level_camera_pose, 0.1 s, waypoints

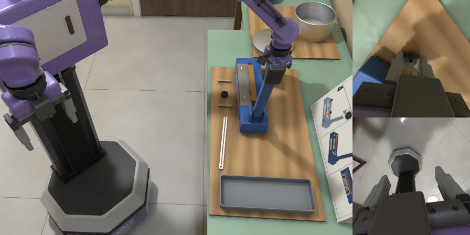R -280 586 449, 0 100 0, -74 0 -67, 94. L 324 928 929, 0 100 0, 47 0 -88, 33. Base. Camera 957, -2 78 63, 100 3 0
R430646362500600500426500433094 L581732482500600500547500412033 B500500500

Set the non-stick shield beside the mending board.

L579723482500600500524500403020
